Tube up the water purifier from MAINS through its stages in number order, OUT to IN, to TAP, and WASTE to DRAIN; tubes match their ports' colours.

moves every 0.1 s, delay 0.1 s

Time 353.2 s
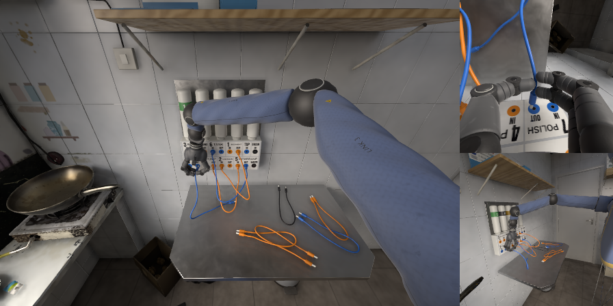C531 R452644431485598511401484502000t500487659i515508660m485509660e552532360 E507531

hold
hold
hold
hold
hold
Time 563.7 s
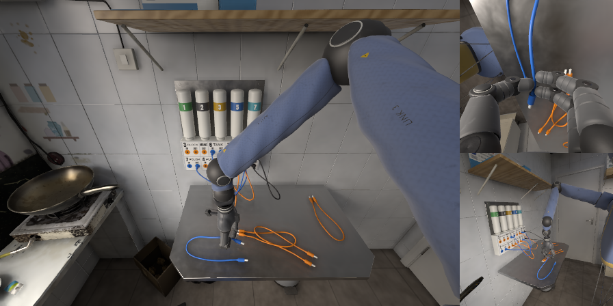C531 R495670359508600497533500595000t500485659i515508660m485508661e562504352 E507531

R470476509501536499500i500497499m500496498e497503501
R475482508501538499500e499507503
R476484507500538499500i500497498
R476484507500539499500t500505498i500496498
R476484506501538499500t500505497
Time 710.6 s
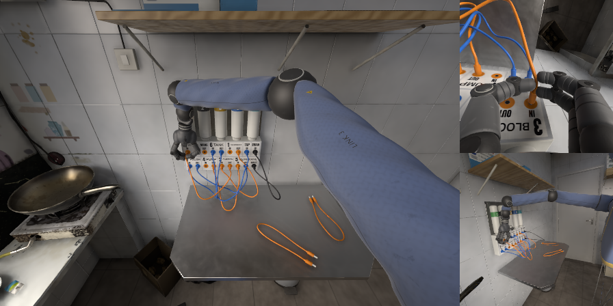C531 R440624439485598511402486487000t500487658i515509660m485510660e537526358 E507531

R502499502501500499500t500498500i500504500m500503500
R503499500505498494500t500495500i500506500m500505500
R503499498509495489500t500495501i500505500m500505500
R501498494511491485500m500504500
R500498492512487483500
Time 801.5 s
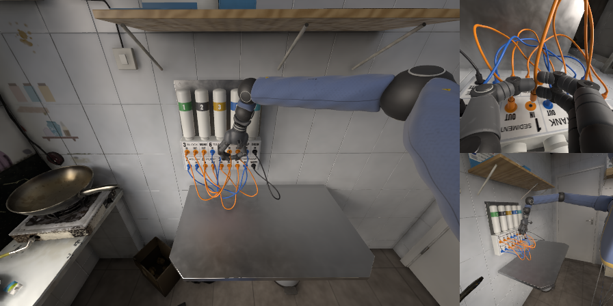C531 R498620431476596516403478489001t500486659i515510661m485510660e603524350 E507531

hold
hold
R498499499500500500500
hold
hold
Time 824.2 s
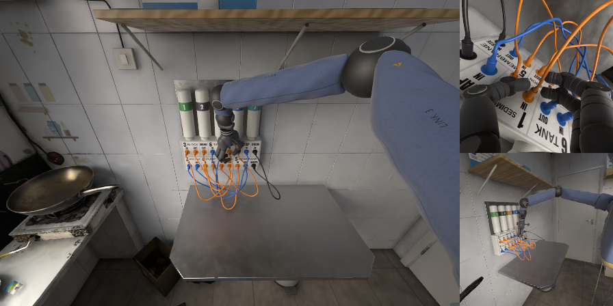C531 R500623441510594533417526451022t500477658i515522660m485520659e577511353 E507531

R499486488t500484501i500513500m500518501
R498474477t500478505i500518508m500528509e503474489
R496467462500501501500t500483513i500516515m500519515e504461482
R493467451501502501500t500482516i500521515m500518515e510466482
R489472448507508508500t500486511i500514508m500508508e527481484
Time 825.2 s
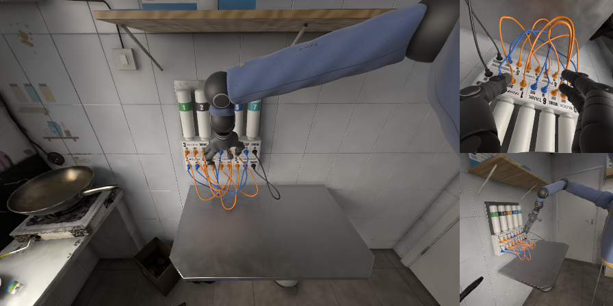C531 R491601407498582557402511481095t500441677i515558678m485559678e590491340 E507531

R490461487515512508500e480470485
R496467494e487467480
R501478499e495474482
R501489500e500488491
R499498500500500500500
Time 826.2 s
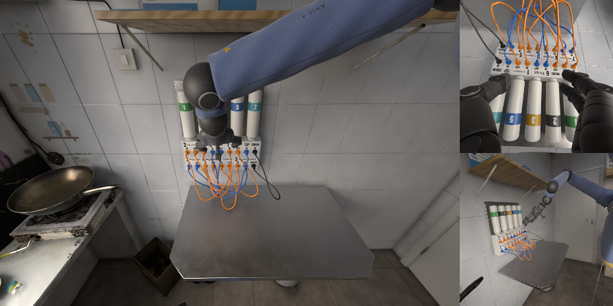C531 R487584401499568573400500499096t500440677i515559678m485559678e582474331 E507531

hold
hold
hold
hold
hold
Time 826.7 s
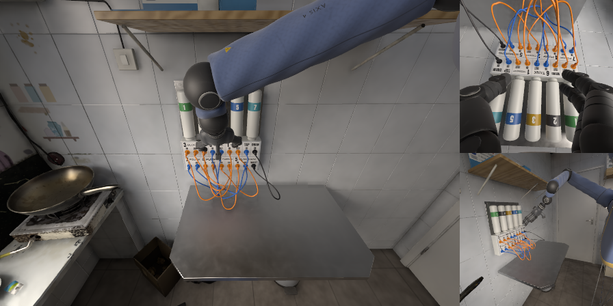C531 R487584401499568573400500499096t500440677i515559678m485559678e582474331 E507531

hold
hold
hold
hold
hold
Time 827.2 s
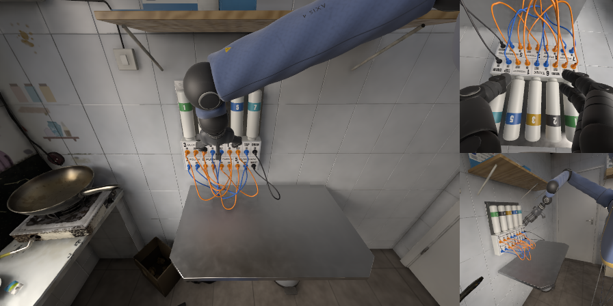C531 R487584401499568573400500499096t500440677i515559678m485559678e582474331 E507531

done
